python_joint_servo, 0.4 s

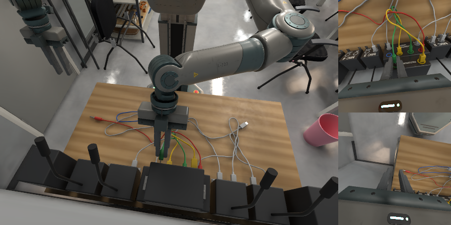R joints 103 74 -104 126 -96 80 -128, 497 -402 204, 17 0 -99, 0 100 0, 30. L joints 84 17 -87 83 62 -80 67, 766 35 176, 41 0 -91, 1 100 0, 13. Torso joints 760. Base. Camera 933 81 693, -52 -7 -85, -13 99 0
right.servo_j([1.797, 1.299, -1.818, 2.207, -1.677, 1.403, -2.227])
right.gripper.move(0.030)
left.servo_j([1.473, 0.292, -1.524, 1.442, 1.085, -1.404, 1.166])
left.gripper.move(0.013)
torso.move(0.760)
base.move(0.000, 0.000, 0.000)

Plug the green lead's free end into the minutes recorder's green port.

right.servo_j([1.797, 1.299, -1.818, 2.205, -1.677, 1.402, -2.228])
left.servo_j([1.472, 0.274, -1.519, 1.384, 1.088, -1.389, 1.127])
left.gripper.move(0.000)
